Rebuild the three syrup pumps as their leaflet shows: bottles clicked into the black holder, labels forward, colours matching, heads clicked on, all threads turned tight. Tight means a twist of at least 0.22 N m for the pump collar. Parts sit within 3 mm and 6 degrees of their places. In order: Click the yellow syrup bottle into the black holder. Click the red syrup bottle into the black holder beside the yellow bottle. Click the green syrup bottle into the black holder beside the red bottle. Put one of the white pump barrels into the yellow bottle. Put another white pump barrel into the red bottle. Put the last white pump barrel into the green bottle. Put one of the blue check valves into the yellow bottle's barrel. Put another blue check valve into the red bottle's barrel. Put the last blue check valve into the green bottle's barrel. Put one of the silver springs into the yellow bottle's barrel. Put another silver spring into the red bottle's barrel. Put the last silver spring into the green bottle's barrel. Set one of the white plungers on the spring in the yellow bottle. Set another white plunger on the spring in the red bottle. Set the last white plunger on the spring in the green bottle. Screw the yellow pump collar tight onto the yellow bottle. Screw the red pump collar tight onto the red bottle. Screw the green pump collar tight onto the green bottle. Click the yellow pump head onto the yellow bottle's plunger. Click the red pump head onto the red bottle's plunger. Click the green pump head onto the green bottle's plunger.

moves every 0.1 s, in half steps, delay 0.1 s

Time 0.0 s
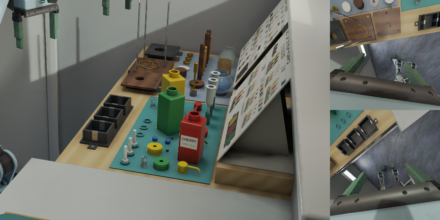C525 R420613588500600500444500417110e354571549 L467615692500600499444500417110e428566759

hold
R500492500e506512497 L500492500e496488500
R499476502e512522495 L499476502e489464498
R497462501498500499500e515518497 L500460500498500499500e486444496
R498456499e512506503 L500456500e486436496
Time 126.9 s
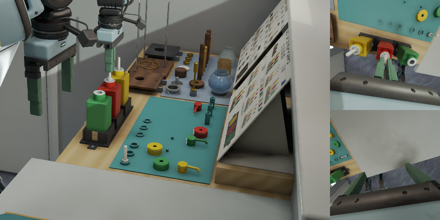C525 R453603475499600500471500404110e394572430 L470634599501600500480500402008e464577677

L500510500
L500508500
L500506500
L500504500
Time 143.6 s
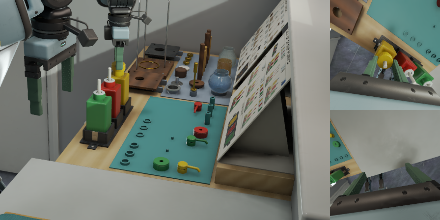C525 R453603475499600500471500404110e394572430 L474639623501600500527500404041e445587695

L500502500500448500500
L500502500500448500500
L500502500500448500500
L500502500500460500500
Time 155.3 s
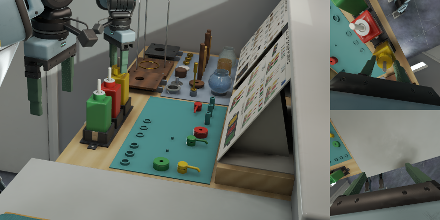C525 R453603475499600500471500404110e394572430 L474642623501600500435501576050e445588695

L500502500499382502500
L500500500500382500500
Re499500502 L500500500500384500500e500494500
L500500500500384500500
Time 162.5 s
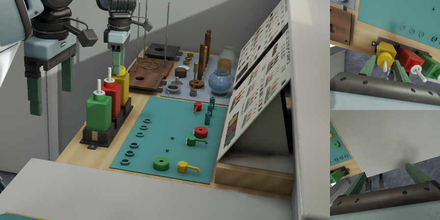C525 R453603475499600500471500404110e394572430 L474643623500600500499500400051e446588695

L500498500500394500500
L500502500500414500500
L500500500500444500480
L500500500500476500500
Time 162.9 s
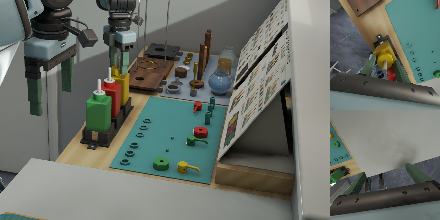C525 R453603475499600500471500404110e394571430 L474643623501600500565499424050e446588695

hold
hold
L500500500500514500500
L500500500500538500500
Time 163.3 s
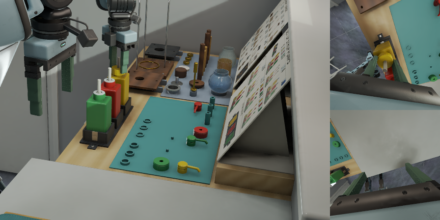C525 R453603475499600500471500404110e394571430 L474643623501600500568500427041e446588695

Re500502500 L500500500500564500500e497494501
L500500500500590500500
L500500500500604500500
L500500500500608500500
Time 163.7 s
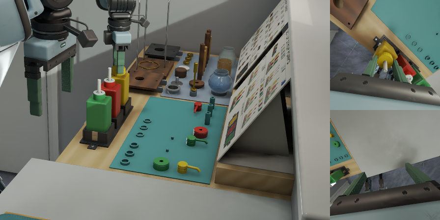C525 R453603475499600500471500404110e394572430 L474643623501600500520500402041e446588695

L500500500500608500500
L500500500500608500500
L501500498498608499500e500498500
Re504506500 L501500498498608499500
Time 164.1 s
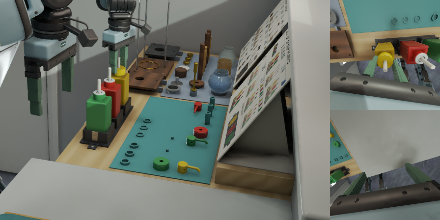C525 R453603475499600500471500404110e394571430 L474643623500600500443500418041e446589695

L499500497500608500500e498498499
L499500497500608500500
L499500497500610500500
L499500497498608499500
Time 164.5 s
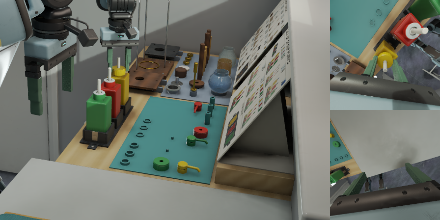C525 R453603475499600500471500404110e394572430 L474643624500600500401501484041e446588695

Re500502500 L499500497498610499500e497496501
L499500497500610500500
L498500496500608500500
L497500498498608499500
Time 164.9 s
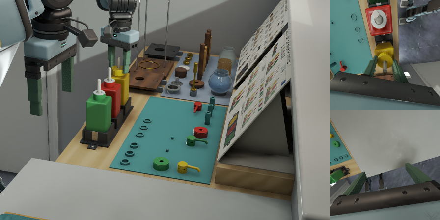C525 R453603475499600500471500404110e394572430 L475643624501600500421500561041e446588695

L497500498498610499500
L497500498500610500500e501498503
L497500498498608499500
L497500498500608500500
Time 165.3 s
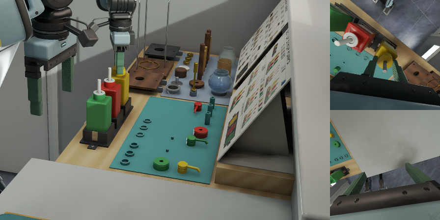C525 R453603475499600500471500404110e394572430 L475643623501600500490500599041e446589695

L497500498499598502500
L496500500499580502500
L496500500500552500500
L497500501500524500500
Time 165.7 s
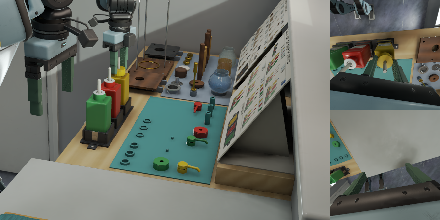C525 R453603475499600500471500404110e394572430 L474643623501600500554499584041e446589695

L498500499
hold
hold
L498500499499506502500
Re500502500 L498500499499508502500e500492500
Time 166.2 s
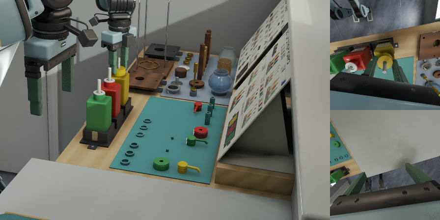C525 R453603475499600500471500404110e394572430 L474643623501600500557499582041e446589695

hold
L501500498500504500500
hold
hold
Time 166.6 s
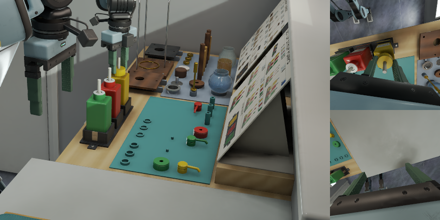C525 R453603475499600500471500404110e394572430 L474643623501600500559500581041e446588695

L499500497500502500510
hold
hold
hold
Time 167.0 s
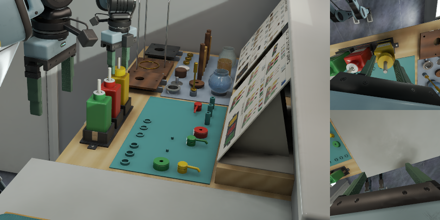C525 R453603475499600500471500404110e394572430 L474643623501600500560500580051e446588695

L501498503
L501484503
L500466500
L501438498
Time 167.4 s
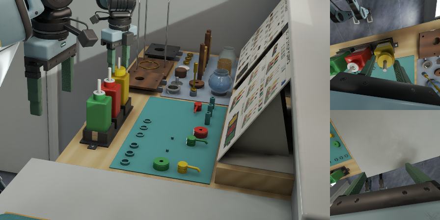C525 R453603475499600500471500404110e394572430 L474641623501600500560500580051e446588695

L504416498500496500503
L516420493500482500500
L529442486500464500505
L546480476500442500500e532474472
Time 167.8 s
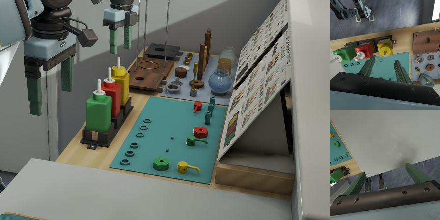C525 R453603475499600500471500404110e394572430 L477624622501600499549500587058e449583693

L560516468500422500500e539476465
L568538463500412500500
L572546463500408500500
L572550463500408500500
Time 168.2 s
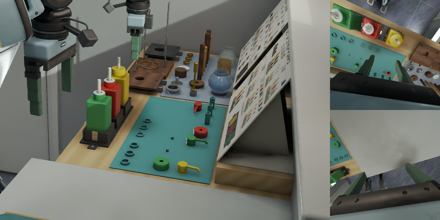C525 R453603475499600500471500404110e395573430 L489628615501600500497500600058e455579686

L573552461500408500500
L571552460498408499500e543498449
L571552460498406499500
L572550463501408498500
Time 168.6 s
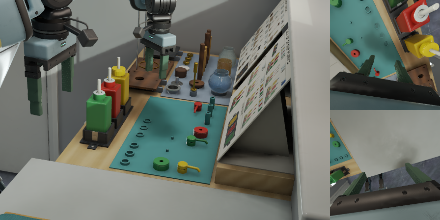C525 R453603475499600500471500404110e395573430 L505639607500600499433501575058e466579676

L572554463500406500500
L573552461498406499500e540516435
L573550461501408498500e535512430
L571550460501408498500e535522428
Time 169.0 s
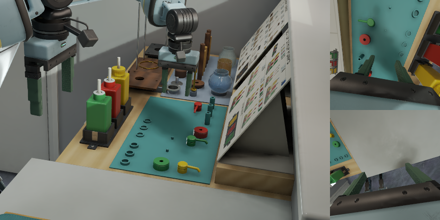C525 R453603475499600500471500404110e395573430 L521650598500600500401500514058e475582662

L569552461498410499500e530524427
L562556469500418500500
L555544472499430497500
L534542481500454500500
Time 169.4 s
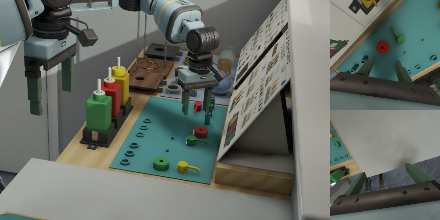C525 R453603475499600500471500404110e394572430 L536662590500600500415500447058e482589643

L519530490500474500500
L508516498
hold
L500500500499500497500
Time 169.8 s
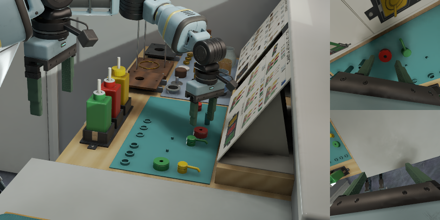C525 R453603475499600500471500404110e394572430 L538666589500600500422500437058e483592639

hold
L500500500500500500500
hold
hold
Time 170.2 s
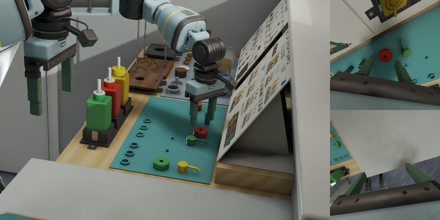C525 R453603475499600500471500404110e394572430 L538666589500600499422500437058e483592640

L499512497
L499524497
L501532498
L501530498
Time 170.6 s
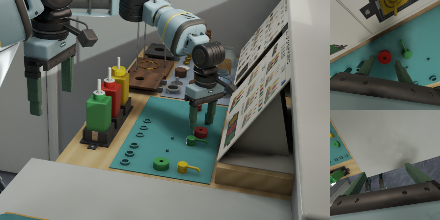C525 R453603475499600500471500404110e394572430 L538669588500600499422500437058e483593639

L498526499
L500518500500500500473
hold
hold
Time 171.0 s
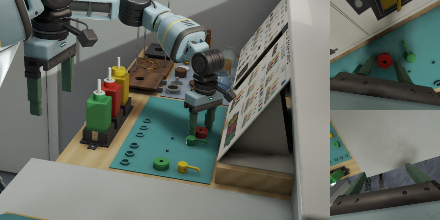C525 R453603475499600500471500404110e394572430 L538674588500600500422500437048e483596638

hold
L500498500
L498486499
L496470500e498474508
